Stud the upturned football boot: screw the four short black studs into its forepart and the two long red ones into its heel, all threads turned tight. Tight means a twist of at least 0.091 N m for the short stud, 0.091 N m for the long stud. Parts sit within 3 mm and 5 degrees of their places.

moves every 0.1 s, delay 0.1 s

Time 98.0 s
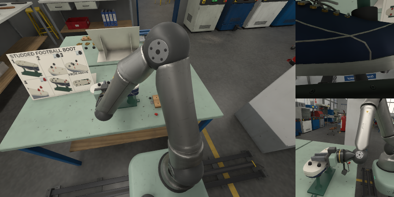C552 R443614369482518597402500482027e509533309

R501499498491500498500
R501498498486500496500
R501498498480500495500
R501499498475500493500
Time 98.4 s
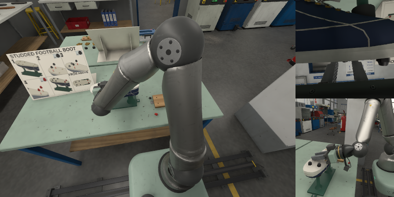C552 R443614368485543589402502482027e515527300

R501499498472499492500
R499500498472497493500
R499500499472497493500e513501509
R499501500472496492500
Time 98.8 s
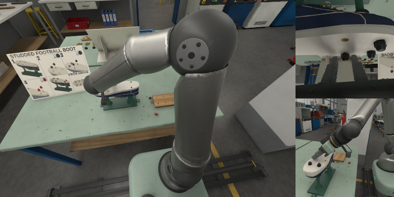C552 R443613368488574567403504478027e521525296

R500502500472495491500
R500503499472493491500
R500504500472491491500
R501504500474488491500e503531550
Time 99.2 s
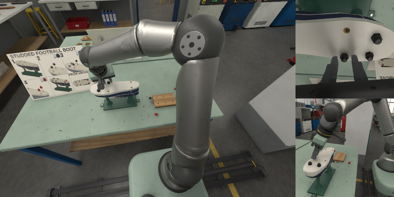C552 R443614368494595530406505466027e525533314

R500505499477485492500e501533546
R501504500482483494500e500530537
R500503500488482496500e499523525
R500502500494485498500
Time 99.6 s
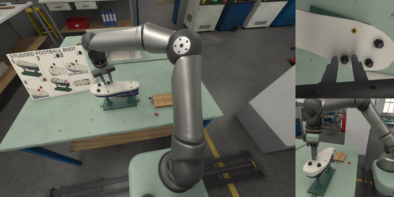C552 R443615367500600502418501443027e525545330

R500502500498490499500
R500501499499495500500
hold
hold
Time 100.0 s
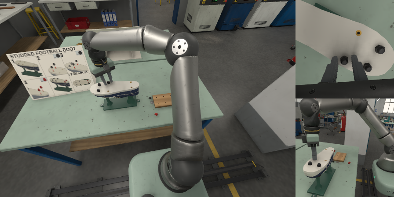C552 R443616367500600499424500435027e525547331

R500500500501500500473
hold
hold
hold
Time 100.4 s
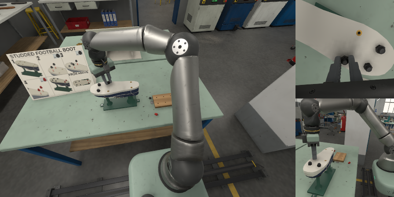C552 R443616367500600500424500435015e525546331

R500500500500501500500
R500500500500510500500
R500500500500521500500
R500500500500535500500
R500500500500547500500
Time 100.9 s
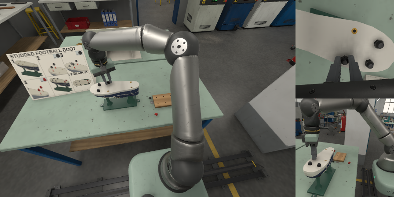C552 R443616368500600500407500462015e524544329

R500500500500553500500
R500500500500555500500
R500500500500555500500
R500500500500554500500
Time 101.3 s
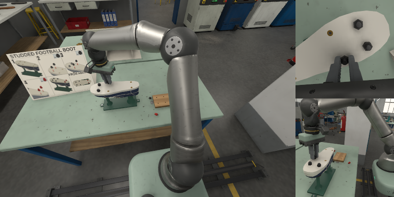C552 R443616368500600500409500542015e519539322

R500500500500554500500e492494491
R500500500500554500500
R500500500499554500500
R500500500500555500500
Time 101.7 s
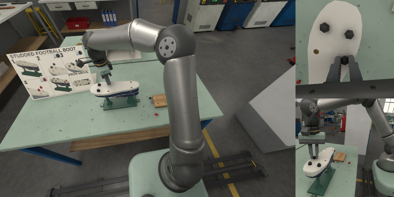C552 R443616368500600500470500595015e516537318

R500500500500555500500
R500500500500555500500
R500500500500555500500
R500500500500554500500
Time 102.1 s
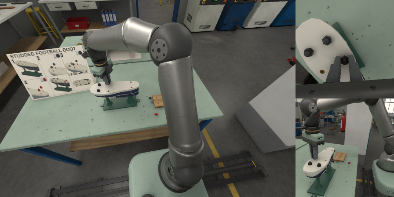C552 R443616368500600500559500580015e511534313

R500500499500554500500
R500500499500555500500
R500501499499555500500
R500501499500554500500
